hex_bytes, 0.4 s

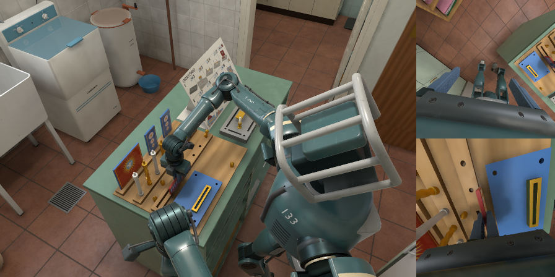R -132 1021 692, -1 100 1, 89 1 -46, 7. L -73 708 243, 0 100 0, -5 0 100, 110. Base. Camera 1108, -1 75 66, 100 1 0

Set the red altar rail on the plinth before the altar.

C529A98027F37F67FFFFF800800800800800800000800800800
